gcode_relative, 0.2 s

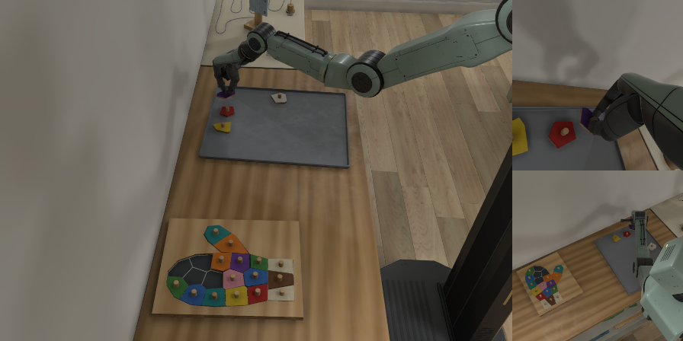R 743 -415 66, 3 -2 -100, 78 -62 4, 1, tips 19 42 149, 21 70 150, 8 53 86, -13 49 76. Base. Camera 586 976 1046, 3 -72 -70, -100 -5 1

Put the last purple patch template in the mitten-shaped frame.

G91 G1 X2.9 Y52.0 Z1.3 A0.4 B0.3 C1.2 S0.0
